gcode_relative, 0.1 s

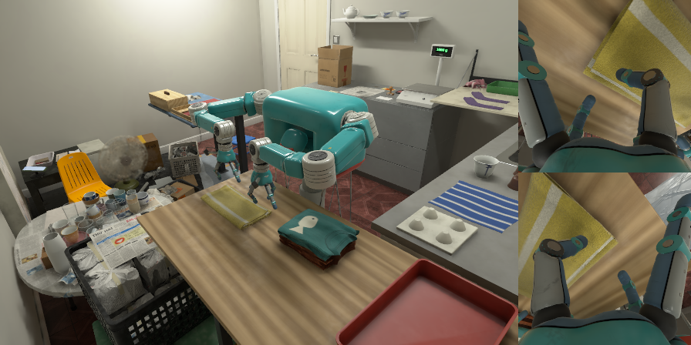R 346 -187 78, 5 -1 -100, -100 5 -5, 61, tips 0 -37 124, 93 0 111, 0 37 123, -96 0 108. L 351 65 70, 6 1 -100, 98 -16 6, 43, tips 0 28 122, 96 0 108, 0 -28 122, -94 0 110. Base. Camera 1005 943 760, -53 -71 -46, -78 62 -7

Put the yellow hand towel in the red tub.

T1 G91 G1 X0.4 Y-2.2 Z3.3 A0.0 B0.2 C-1.0 S61.3
T2 G91 G1 X2.4 Y-0.2 Z0.8 A0.1 B0.2 C-3.0 S39.9
T2 M100 (thumb) 0.0 5.4 1.7
T2 M100 (index) 1.0 0.0 -1.9
T2 M100 (middle) 0.0 -8.3 2.4
T2 M100 (ring) -1.6 0.0 -1.6
